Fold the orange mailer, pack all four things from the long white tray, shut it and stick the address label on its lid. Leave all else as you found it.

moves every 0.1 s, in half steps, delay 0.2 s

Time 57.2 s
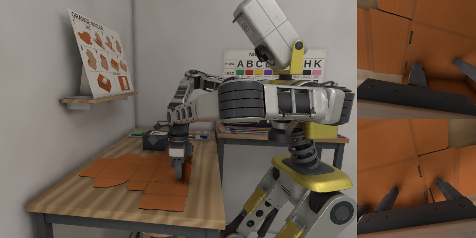C510 R493587471500600500511500599099e513502533 L497585431501600509512491599000e525512360

R497468503500500500494 L468498476
R496428505 L461494456500498500500
R496404505500502500489 L472494446497500500500
R490414512500512500500e521456515 L484494441494500501500
R483436525502526501483e520466516 L494494441492498501500
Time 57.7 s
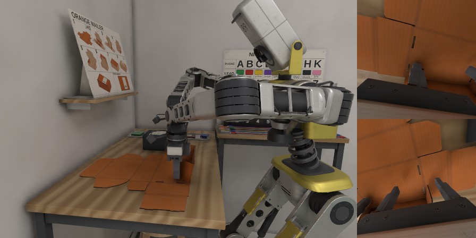C510 R492577471500600500511500599082e514499535 L494584427500600505511495599000e525511363

R475464537505542504500e517478517 L492488452492482504500
R469486544505556504483 L482484468495464503500
R465500549505562504500 L474480471496452505500
R464502551505564507483 L467478471496444505500
R465504549505564507500 L460480473496438505500
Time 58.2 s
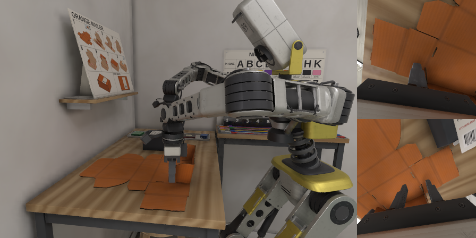C510 R486565480498600503545499589048e520492539 L490581414498600499494501600000e528508356

R467506548505562507493 L458484479496438505500e496486512
R468516543505562504500 L454488483498440506500e492484519
R470526537505562504500 L450492485498440506500e488494524
R472538531506562505500 L448496488498440506500
R473544527505562507500e487530497 L451498491495440506514
